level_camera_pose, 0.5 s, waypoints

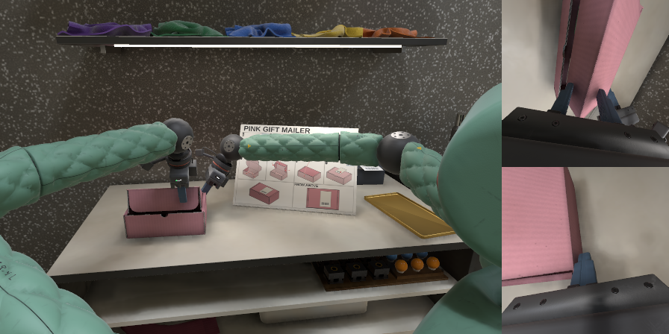R -174 456 1024, -56 82 -14, -16 6 99, 0. L -198 377 895, -5 91 42, -10 -42 90, 44. Base. Camera 505, 0 32 95, 100 0 0
R456614506444582486484506599000 L451594474495591542490458590044 B500500500

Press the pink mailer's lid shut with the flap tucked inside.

L451597473495587550490450586044
